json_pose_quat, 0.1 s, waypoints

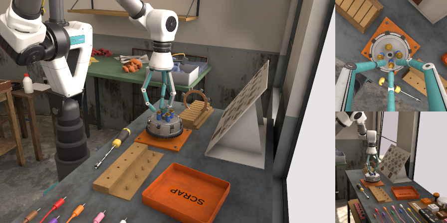R 475 -29 121, 0 0 -100, 21 -98 0, 27, tips 0 -20 199, 17 10 200, -17 10 199. Base. Camera 848 -803 482, -37 84 -40, 91 42 4
{"arm": {"position": [0.475, -0.029, 0.121], "rotation": [0.000, 0.994, 0.107, -0.001], "gripper": 0.027, "thumb": [0.000, -0.020, 0.199], "index": [0.017, 0.010, 0.200], "middle": [-0.017, 0.010, 0.199]}, "base": [0.000, 0.000, 0.000]}

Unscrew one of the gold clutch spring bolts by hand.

{"arm": {"position": [0.475, -0.029, 0.116], "rotation": [0.000, 0.995, 0.100, 0.001], "gripper": 0.028, "middle": [-0.016, 0.010, 0.199]}}
